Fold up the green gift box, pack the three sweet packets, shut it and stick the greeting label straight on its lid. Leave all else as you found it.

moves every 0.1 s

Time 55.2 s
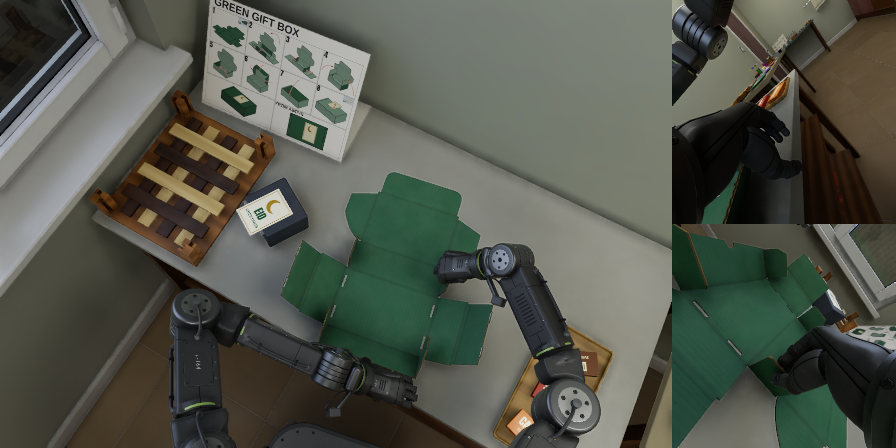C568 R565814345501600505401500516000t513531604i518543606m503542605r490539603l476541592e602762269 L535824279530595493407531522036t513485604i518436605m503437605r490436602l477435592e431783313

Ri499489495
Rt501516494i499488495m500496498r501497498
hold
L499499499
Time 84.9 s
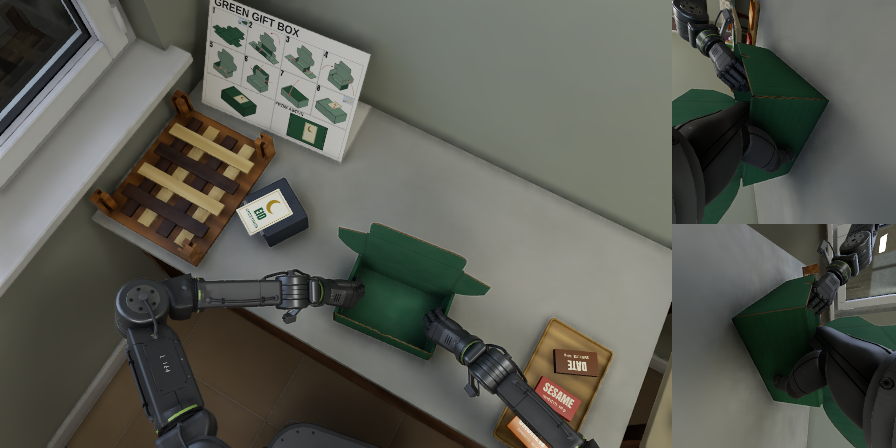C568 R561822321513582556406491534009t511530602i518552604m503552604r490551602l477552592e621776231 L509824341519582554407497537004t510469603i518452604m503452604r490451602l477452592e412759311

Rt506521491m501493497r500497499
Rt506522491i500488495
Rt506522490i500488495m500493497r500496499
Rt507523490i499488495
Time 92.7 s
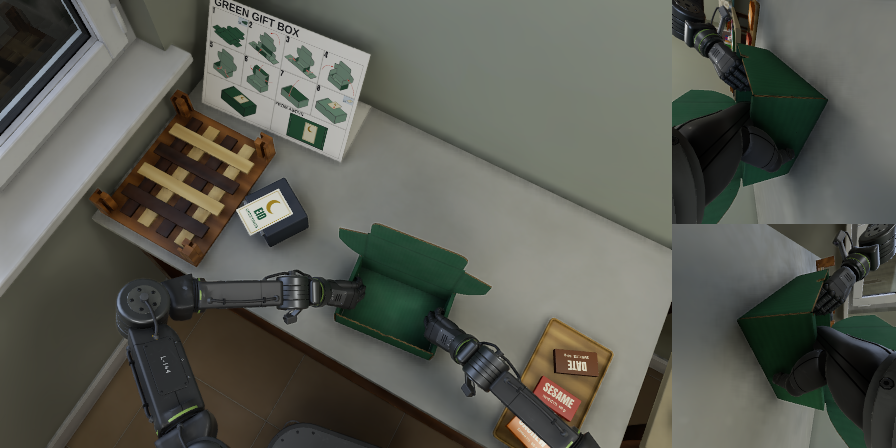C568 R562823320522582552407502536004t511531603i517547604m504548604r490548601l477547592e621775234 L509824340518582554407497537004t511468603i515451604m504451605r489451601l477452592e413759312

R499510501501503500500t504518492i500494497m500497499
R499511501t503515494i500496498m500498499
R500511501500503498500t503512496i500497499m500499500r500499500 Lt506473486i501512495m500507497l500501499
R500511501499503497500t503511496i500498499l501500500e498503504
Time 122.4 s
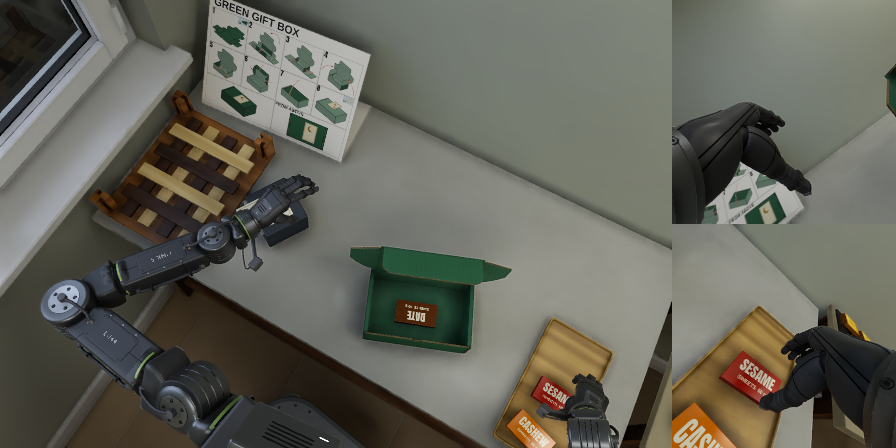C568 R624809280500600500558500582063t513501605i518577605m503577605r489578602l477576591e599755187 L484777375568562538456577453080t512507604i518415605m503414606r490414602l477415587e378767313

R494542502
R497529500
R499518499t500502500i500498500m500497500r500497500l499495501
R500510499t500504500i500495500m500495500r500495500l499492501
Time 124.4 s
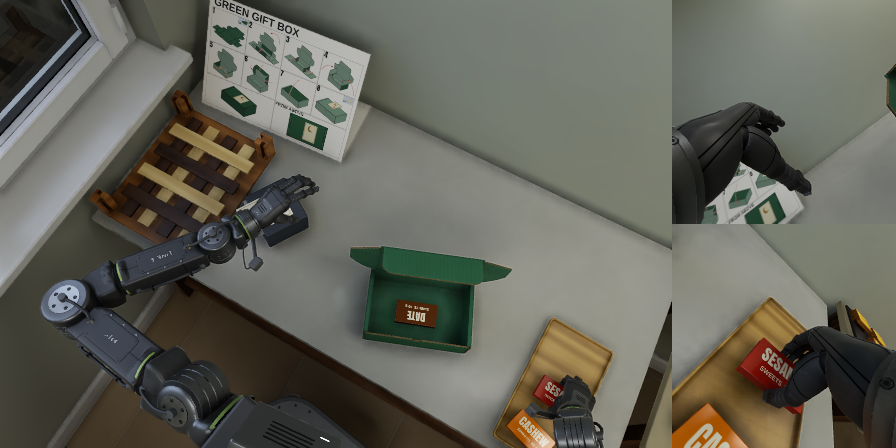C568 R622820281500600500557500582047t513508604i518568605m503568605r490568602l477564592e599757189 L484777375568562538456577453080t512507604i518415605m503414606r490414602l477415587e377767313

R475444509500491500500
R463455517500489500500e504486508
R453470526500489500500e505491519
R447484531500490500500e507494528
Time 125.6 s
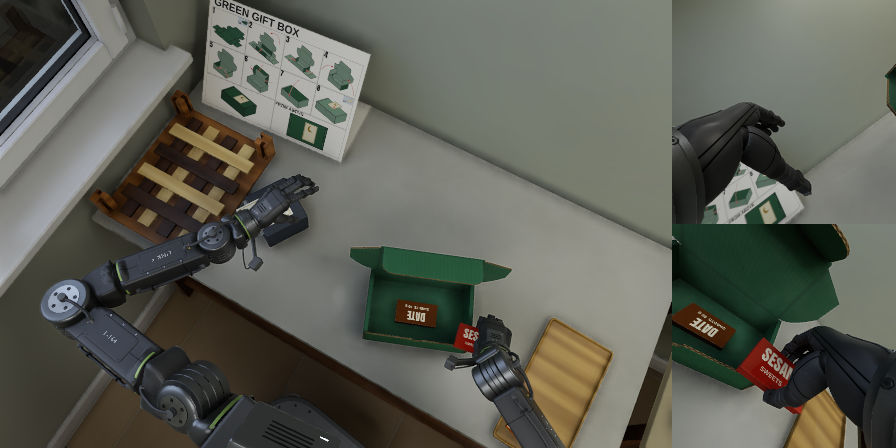C568 R575800309500600500528500596047t513508604i518568605m503568605r490568602l477564592e602753218 L484777375568562538456577453080t512507604i518415605m503414606r490414602l477415587e377767313

R442499535500491500500
R443503535500491500500
R445511535500491500500e481507556
R454525530501492500500e482513545
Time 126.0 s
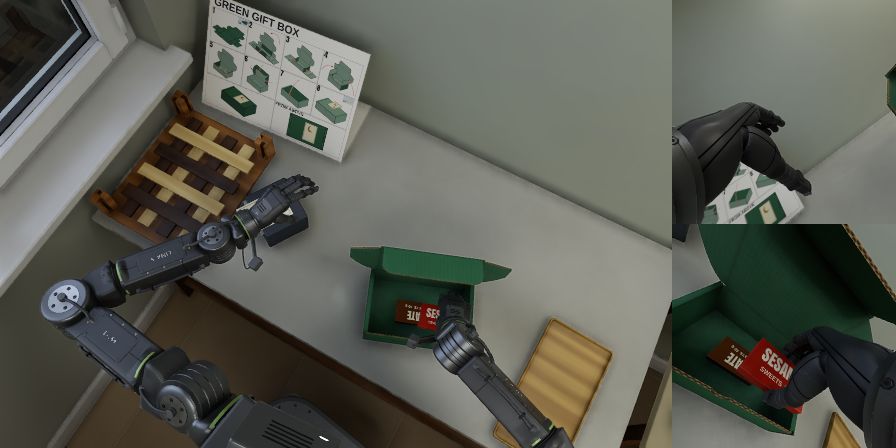C568 R558801319500600499519501598047t512508604i518568605m503568605r490568602l477564592e597755237 L484778375568562538456577453080t512507604i518415605m503414606r490414602l477415587e377767313

R469541523
R484548515501497501500
R494544508
R499533503
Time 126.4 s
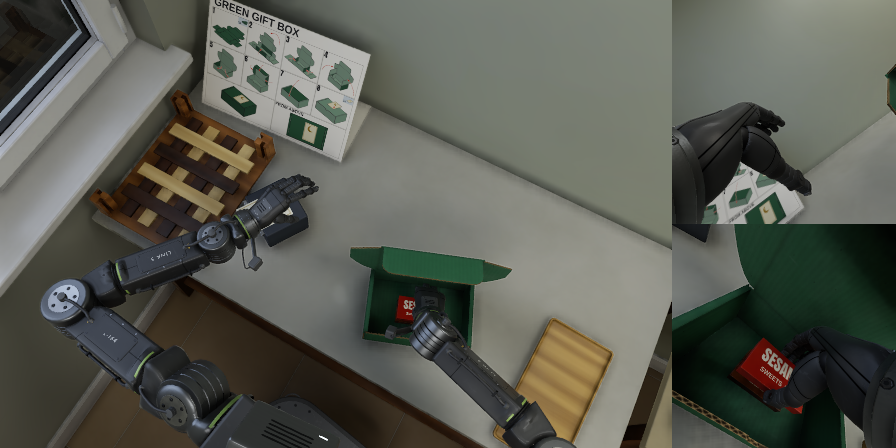C568 R548815327500600500513500599047t512508604i518568605m503568605r490568602l477564592e592762245 L484778375568562538456577453080t512507604i518415605m503414606r490414602l477415587e377767313

R500520500
R500511499
hold
hold
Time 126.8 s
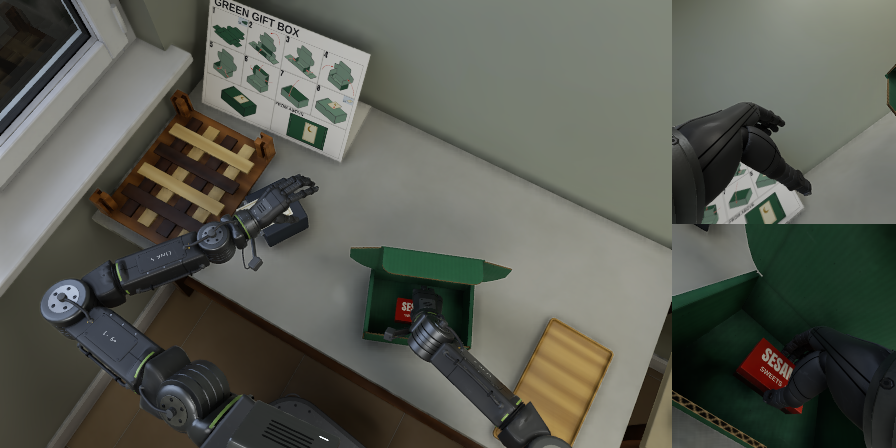C568 R548820328500600500513500599047t512508604i518568605m503568605r490568602l477564592e592765245 L484778375568562538456577453080t512507604i518415605m503414606r490414602l477415587e377767313

hold
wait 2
R501500499t500512499i500494499m500496499r499498500
R501501499t500504500i500498500m500499500r500499500
Rt500499500i500501500m500501500r500501500l500501500
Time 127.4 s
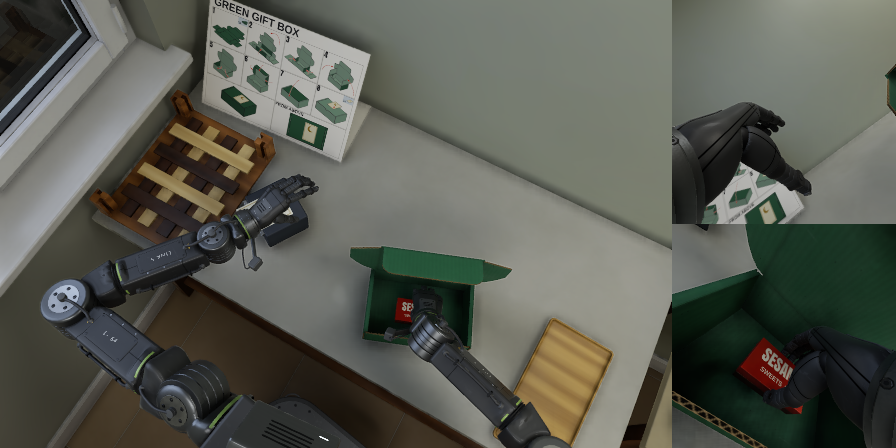C568 R548821328500600500513500599048t512507604i518568605m503568605r489568602l477564592e592765245 L484778375568562538456577453080t512507604i518415605m503414606r490414602l477415587e377767313

R500501499t500499500i500501500m500501500r501502500l500502500
Rt500499500i500502500m500502500r500503500l500503500
Rt500498500i500503500m500503500r500503500l500503500
Rt500495500i500506500m500506500r500506500l500507500
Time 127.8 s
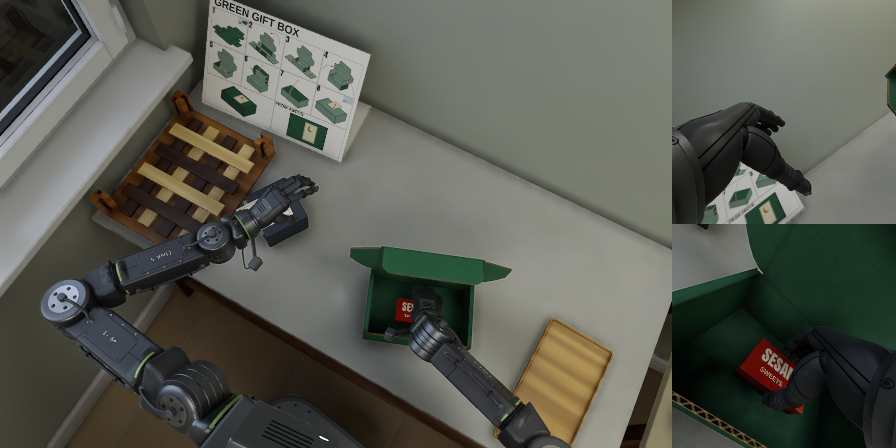C568 R548821328500600500513500599054t513505604i518571605m503571605r490572602l477567592e592766245 L484778375568562538456577453080t512507604i518415605m503414606r490414602l477415587e377767313

R500497498t500495500i500507500m500507500r500507500l500510499
R501487496500502500500t500497500r500505500
R502474492500505500500i500502500
R505458486500509500500e507477493
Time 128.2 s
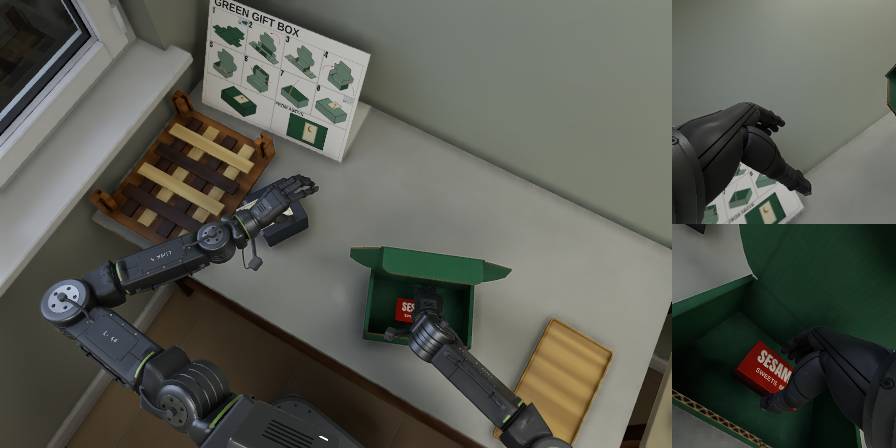C568 R548818327500600500515500599064t512501604i518577605m503577605r490577602l477576591e592764245 L484778375568562538456577453080t512507604i518415605m503414606r490414602l477415587e377767313

R511448478500512500500t500501500l500501500e510468487
R521452468500514499500e515461475
R532463458500515499500e518459460
R541477451500515500500l500501500e517466450
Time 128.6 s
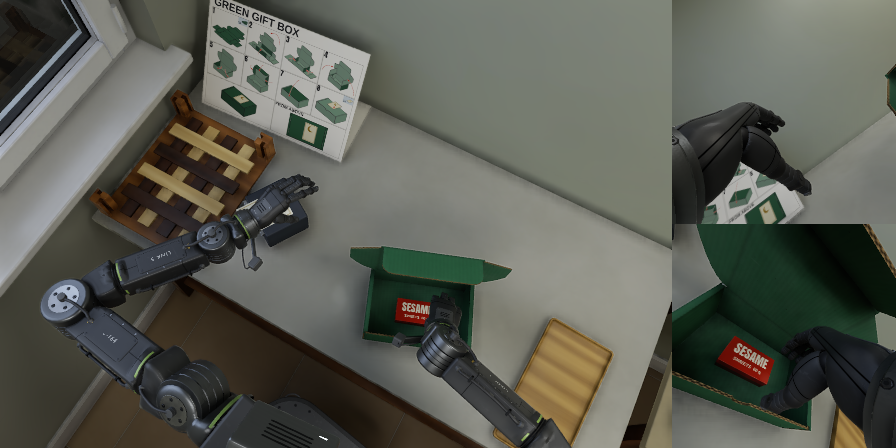C568 R555802317501600501531499595063t512501604i518577605m503577605r490578602l477577591e597753238 L484778375568562538456577453080t512507604i518415605m503414606r490414602l477415587e377767313

R546488447499514500500e516479441
R548495445499514501500e513490435
R549499445499514500500
R549500445499514500500
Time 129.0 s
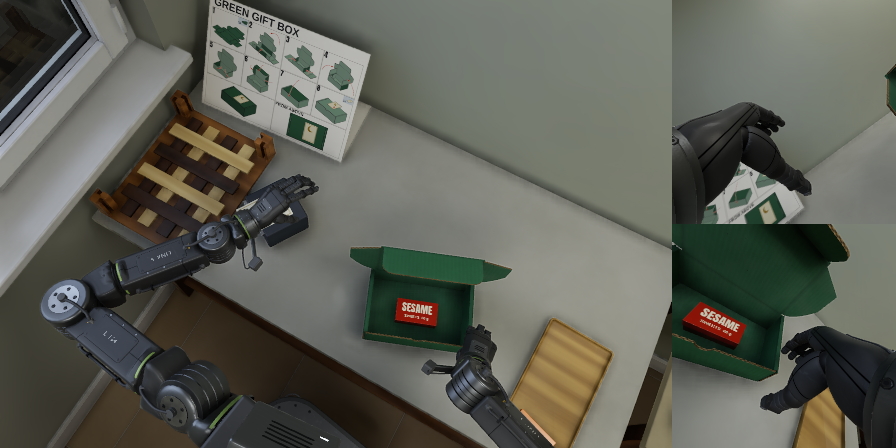C568 R571800300500600500545500589063t512501604i518577605m503577605r490578602l477578591e602748218 L484778375568562538456577453080t512507604i518415605m503414606r490414602l477415587e377767313

R549501445499513500500
R549501445500513500500
R549501445500513500500
R549500446500514500500
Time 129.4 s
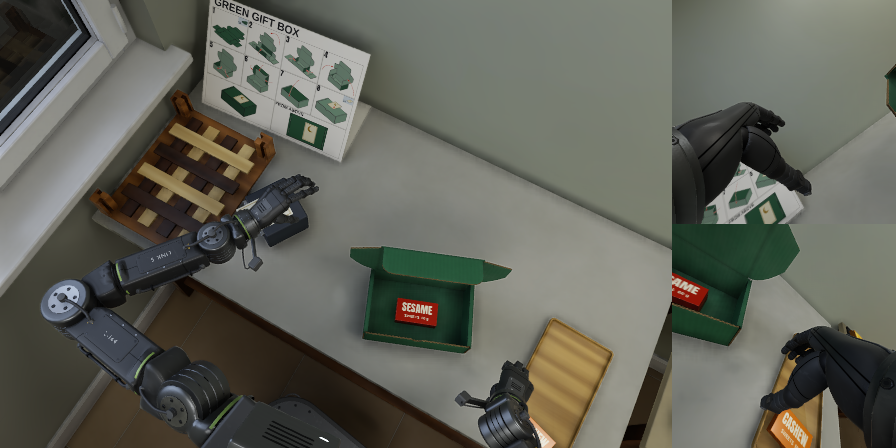C568 R587801283500600501558500582063t512501604i518577605m503577605r490578602l477578591e601750195 L484777375568562538456577453080t512507604i518415605m503414606r490414602l477415587e377767313

R548500446499513500500
R549500446499513500500
R547500448499513500500
R540500455500511499500
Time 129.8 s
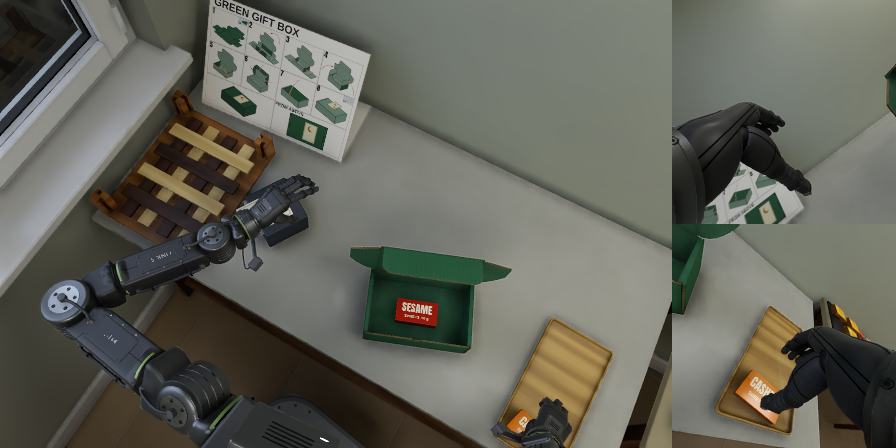C568 R603801266499600500569500572063t512501604i518577605m503577605r490578602l477578591e594752175 L484777374568562538456577453080t512507604i518415605m503414606r490414602l477415587e378767313

R530500465500509499500
R518500479
R509500490
R503500496
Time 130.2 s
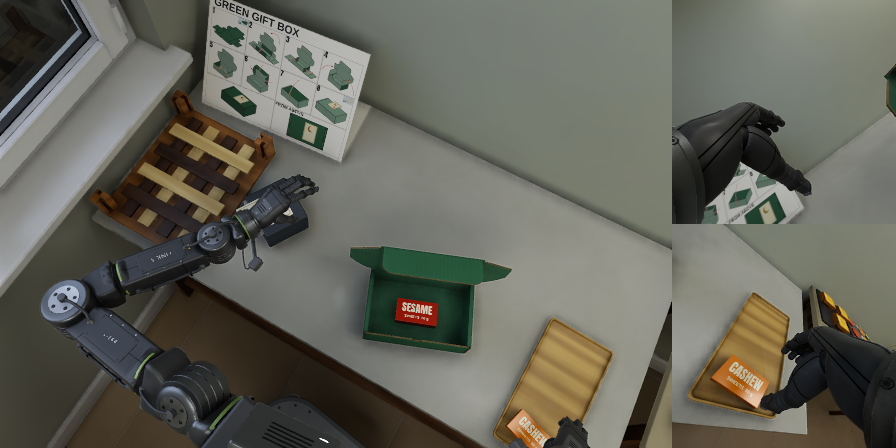C568 R609801259500600500573500568063t512501604i518577605m503577605r490578602l477578591e590753167 L484777374568562538456577453080t512507604i518415605m503414606r490414602l477415587e378767313

hold
hold
hold
R497511503
R494524507
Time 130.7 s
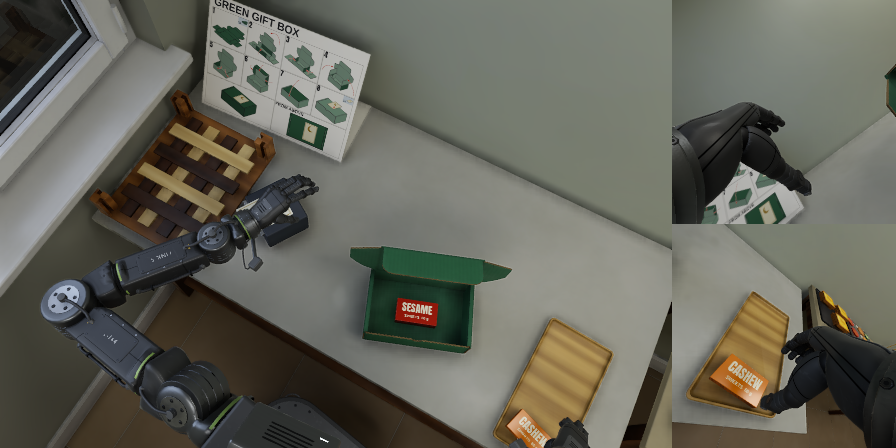C568 R609802259500600500573500568063t512501604i518577605m503577605r490578602l477578591e590753167 L484777374568562538456577453080t512507604i518415605m503414606r490414602l477415587e378767313

R492541510
R492550510
R494549507
R496542503
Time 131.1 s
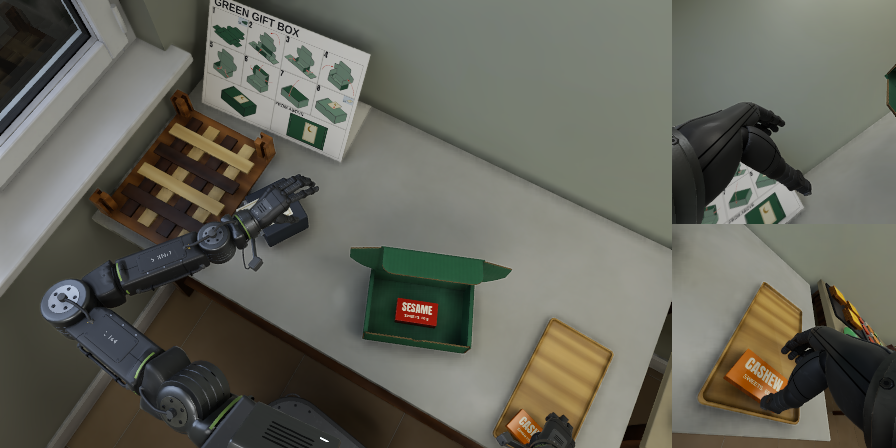C568 R607816262500600500573500568063t512501604i518577605m503577605r490578602l477578591e593755172 L484777375568562538456577453080t512507604i518415605m503414606r490414602l477415587e378767313

R497529500
R498519499t500504500i500496500m500497500r500498500l500497501
R499510499t500506500i500494500m500495500r500496500l500495501
R500505500t500506500i500494500m500495500r500496500l500496501
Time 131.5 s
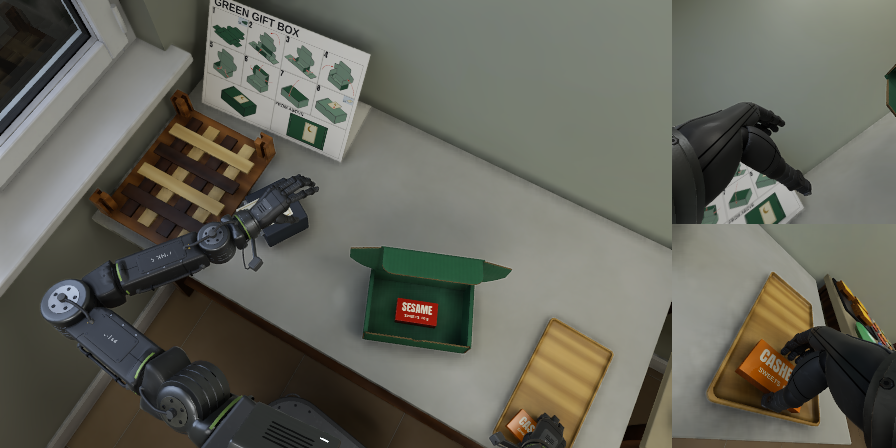C568 R607824263500600500573500568057t513505604i518574605m503575605r490576602l477575592e594756174 L484777374568562538456577453080t512507604i518415605m503414606r490414602l477415587e378767313

Rt500505500i500494500m500495500r500496500l500495500
Rt500505500i500495500m500495500r500496500l500495500
R499500499t500500501i500499500m500495500r500495500l500495500
Rt500501500m501500500r500495500l500496500
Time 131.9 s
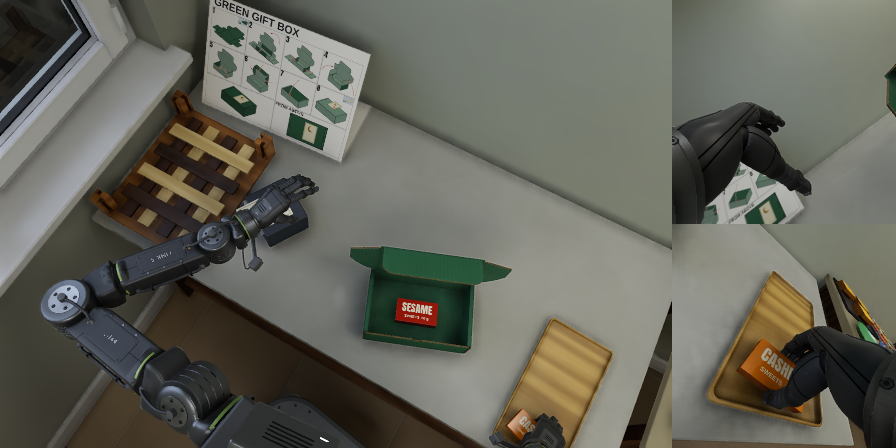C568 R607825263500600500573500568050t512507604i518570605m503570605r490571602l477569592e594756175 L484777375568562538456577453080t512507604i518415605m503414606r490414602l477415587e378767313

Rt500507500i500497500m500499500r500494500
Rt501514499i500493500m500498500r500499500
Rt501518498i499491499m500496499r500498499
Rt501517498
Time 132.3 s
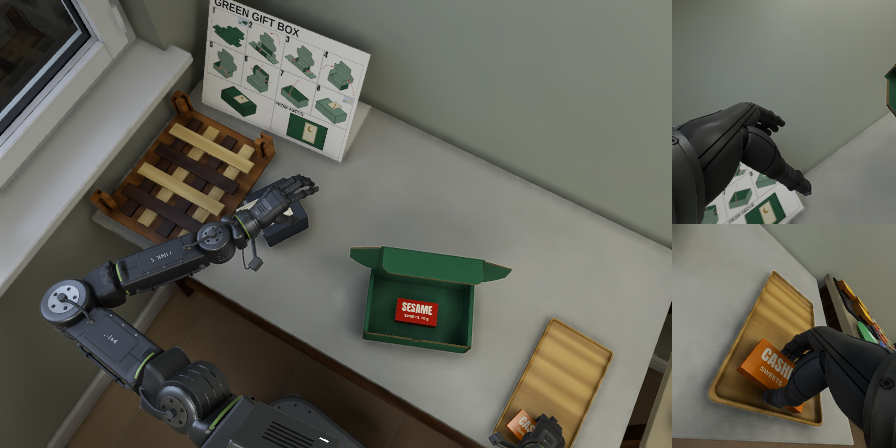C568 R607825263500600500573500568048t513509605i518569605m503569605r489569602l477566592e594756175 L484777374568562538456577453080t512507604i518415605m503414606r490414602l477415587e378767313

Rm500495499l500499500
Rt500516498i500491499
R500494499
R500486499
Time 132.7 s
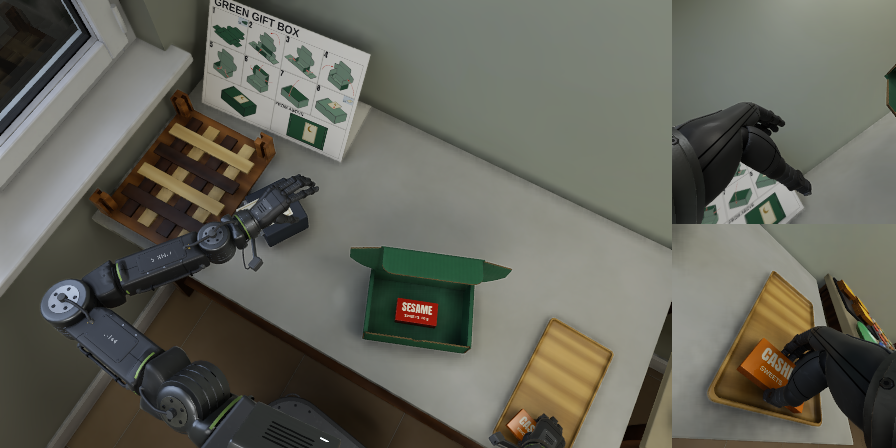C568 R607824263500600500573500568047t513509605i517569605m503569605r489569602l477565592e594756174 L484777375568562538456577453080t512507604i518415605m503414606r490414602l477415587e378767313

R498470500500498500500
R493452501500495500500
R485443507500490500500
R474444517500486500500
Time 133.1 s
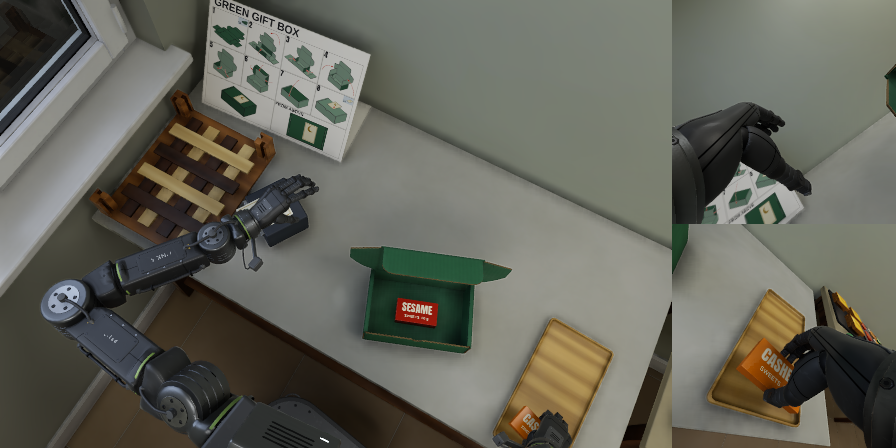C568 R604810264500600500569500572047t513509605i518569605m503569605r489568602l477565592e592754172 L484777374568562538456577453080t512507604i518415605m503414606r490414602l477415587e378767313

R465457530500484500500e512490522 Le500501500
R458473541500484500500
R454486549500484500500
R452494552500485500500
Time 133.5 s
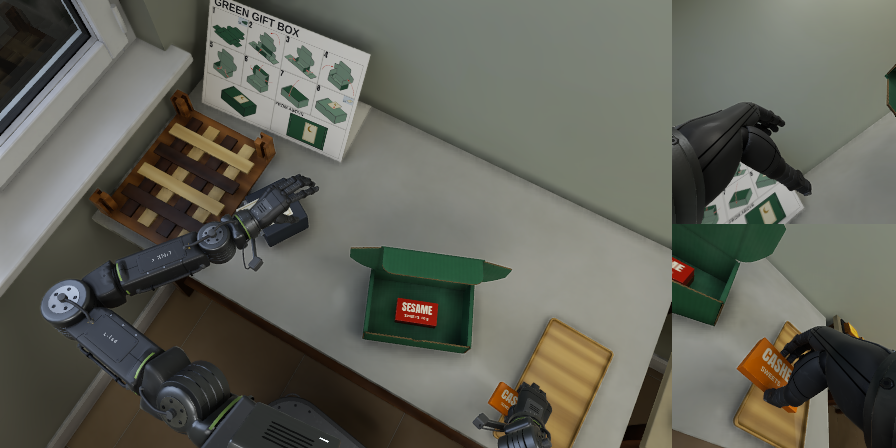C568 R593801275500600500557500582047t512509604i518569605m503569605r489567602l477565592e597751182 L484777375568562538456577453080t512507604i518415605m503414606r490414602l477415587e378767313

R451497553500485500500
R451499554500486500500e514494569
R451499554500486501500e508495572
R451499554501486501500e503495570
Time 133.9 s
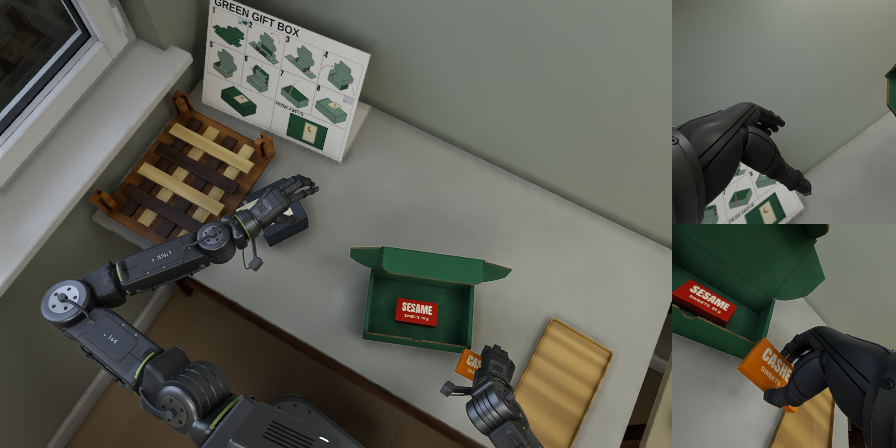C568 R577801293500600499542500591047t512509604i518569605m503569605r489567602l477565592e602750204 L484777375568562538456577453080t512507604i518415605m503414606r490414602l477415587e378767313

R451499554501485501500e497496570
R451499554501485500500
R451500554501485500500
R452503554501486500500
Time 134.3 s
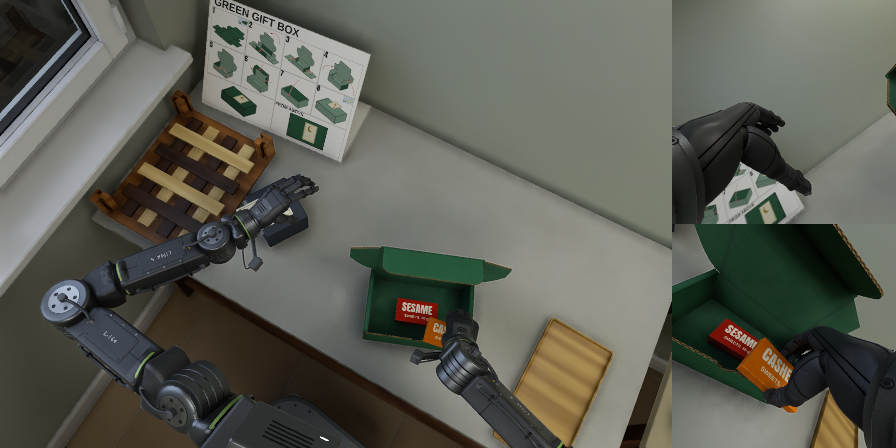C568 R561801310500600499527501596047t512509604i518569605m503569605r489567602l477565592e600749227 L484778375568562538456577453080t512507604i518415605m503414606r490414602l477415587e378767313

R457513550501487500500e480509560
R467530542501490500500e481516548
R478540531501493500500
R489540518
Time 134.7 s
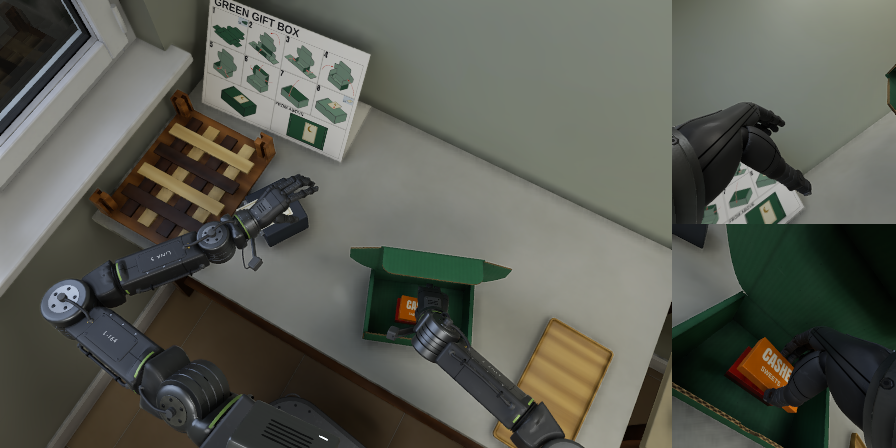C568 R548810326501600499514501599047t512509604i518569605m503569605r489567602l477565592e594752244 L484778375568562538456577453080t512507604i518415605m503414606r490414602l477415587e377767313

R496531508t499515498r500498500
R500521502
R501512500
R501506499
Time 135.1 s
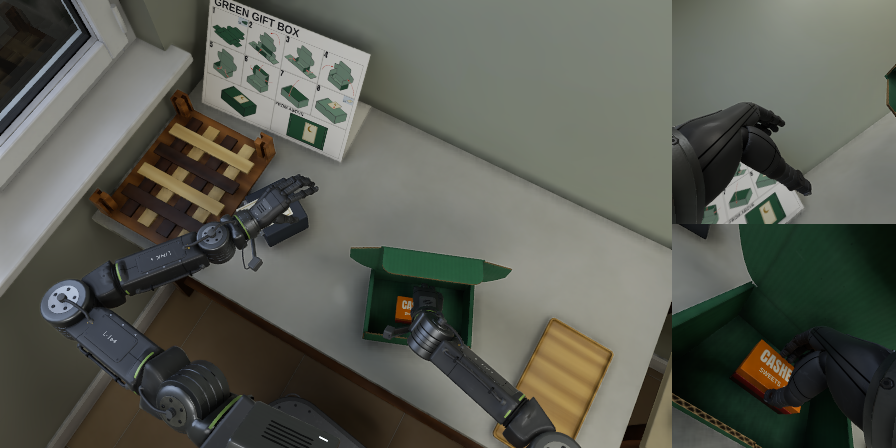C568 R547816328501600500513500599048t512509604i518569605m503569605r489566601l477565592e592757247 L484777374568562538456577453080t512507604i518415605m503414606r490414602l477415587e377767313

R502504499500500501500
hold
hold
hold
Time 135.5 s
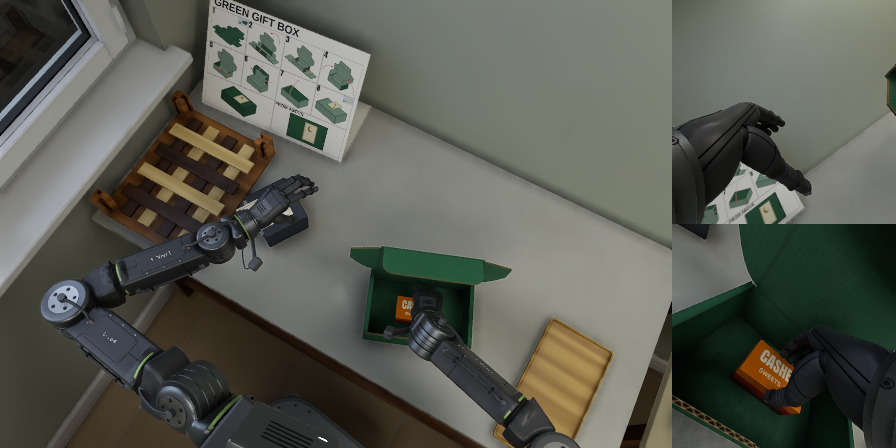C568 R547816328501600501513499599048t512509604i518569605m503569605r489566601l477565592e592758247 L484777375568562538456577453080t512507604i518415605m503414606r490414602l477415587e378767313

R501504498t500512499i500494500m500497500r500500501
R501505498t500504500i500498500m500499500
Rt500499500i500501500m500501500r500501500l500501500
Rt500499500i500501500m500501500l500502500
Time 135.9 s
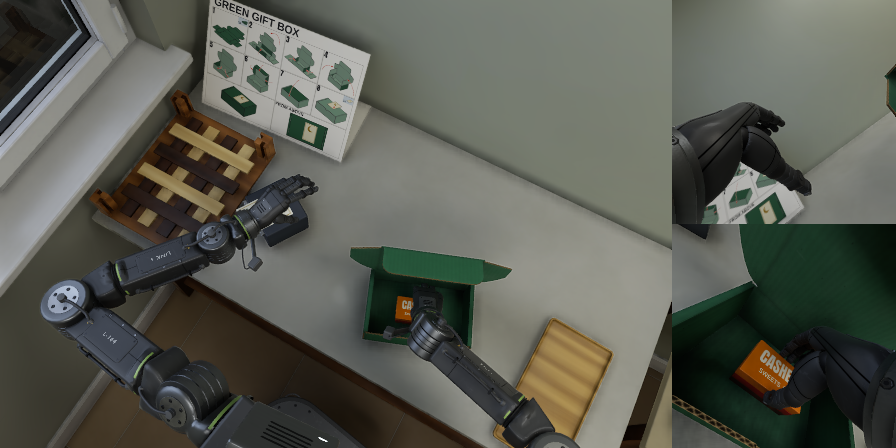C568 R547816328501600501513499599051t512507604i518570605m503570605r489566600l477566592e592758247 L484777374568562538456577453080t512507604i518415605m503414606r490414602l477415587e378767313

Rt500499500i500502500m500502500r500503501l500503500
Rt500498500i500503500m500503500r500504501l500503500
Rt500495500i500506500m500506500r500510502l500507500
R502502497r500511501l500508499
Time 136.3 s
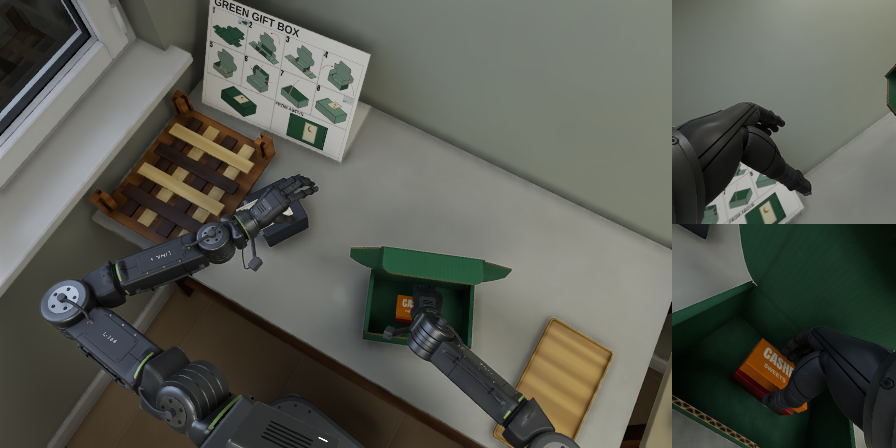C568 R547816328501600501513499599059t512503604i518575605m503575606r490571601l477573592e592758247 L484777375568562538456577453080t512507604i518415605m503414606r490414602l477415587e378767313

R502495495t501497500r500513502
R502482492i500501500m500501500r500509501
R502466487t501500500r500503501l500501500e506478491
R505454483501500500500t500498500i500503500m500503500l500502500
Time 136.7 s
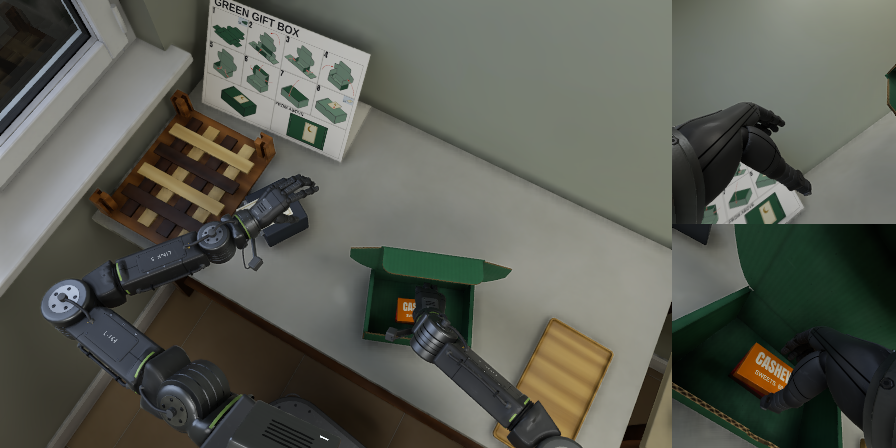C568 R548810326500600500513500599063t513501604i518577605m503577606r489581602l477577591e593756245 L484778375568562538456577453080t512507604i518415605m503414606r490414602l477415587e378767313

R519451478507502499500t500492500i500508500m500508500r500504500l500507497
R535453476514504499500t500492500i500506501m500508500r500505500l499508496
R550460482520506498500i500505500
R557467491522507498500r500502500
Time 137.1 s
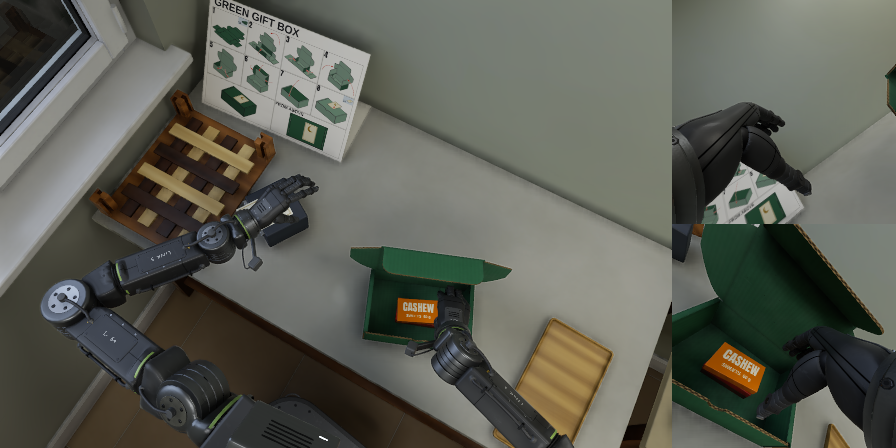C568 R559796320502599516517484597079t513493604i518584606m503585606r489585602l477582589e599750231 L484777375568562538456577453080t512507604i518415605m503414606r490414602l477415587e377767313

R554473497523508498500
R547477499524508498500
R538480499524508497500
R532482497525508497500e502517468
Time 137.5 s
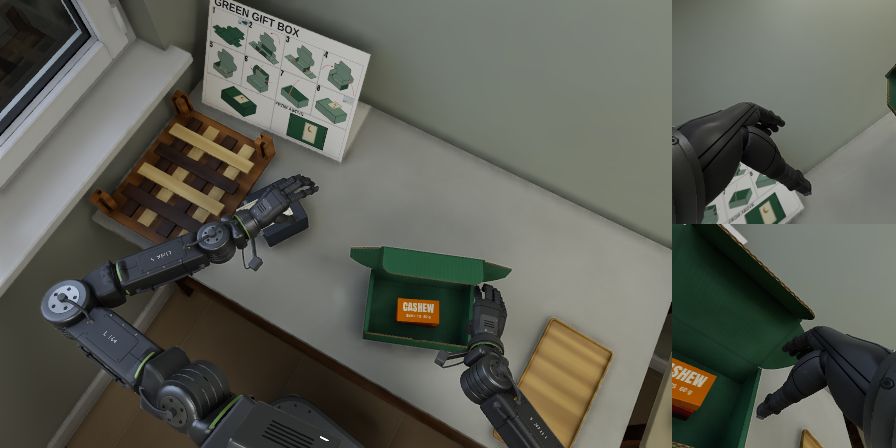C568 R574788321506591541525459588078t513493604i518583606m503585606r489586602l477583588e602753217 L484777375568562538456577453080t512507604i518415605m503414606r490414602l477415587e377767313

R527483497525508497500e501517472
R525484497525508498500
R526485498525507498500
R531486501524507498500
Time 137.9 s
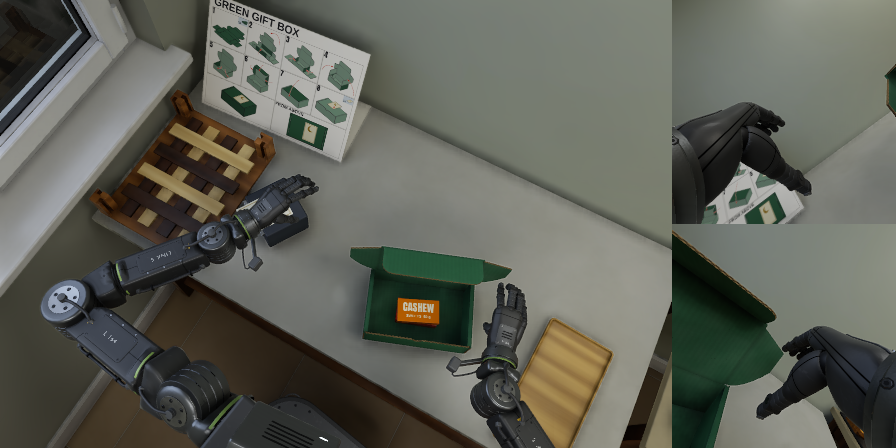C568 R582783321512579561530439573078t513493604i518583606m503585606r489586602l477583588e602759208 L484777375568562538456577453080t512507604i518415605m503414606r490414602l477415587e378767313

R541489507521507498500
R552492514518506498500
R560496521512504498500
R562500525e500505515
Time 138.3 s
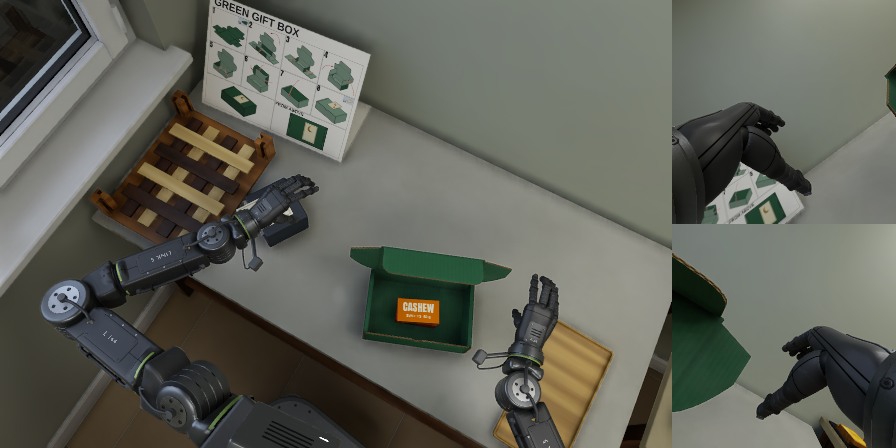C568 R600779327518564575533424556078t513493604i518583606m503585606r489586602l477583588e601765206 L484777375568562538456577453080t512507604i518415605m503414606r490414602l477415587e378767313

R555501523e500502519
R543501519e500500518
R526500511
hold
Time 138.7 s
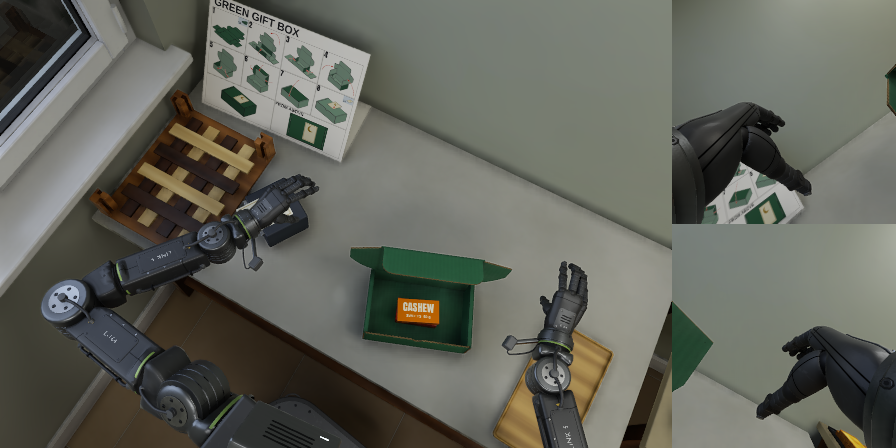C568 R614780333518563576533423555078t513493604i518583606m503585606r489586602l477583588e601766211 L484778375568562538456577453080t512507604i518415605m503414606r490414602l477415587e378767313

R504499501
hold
hold
hold
B500497503
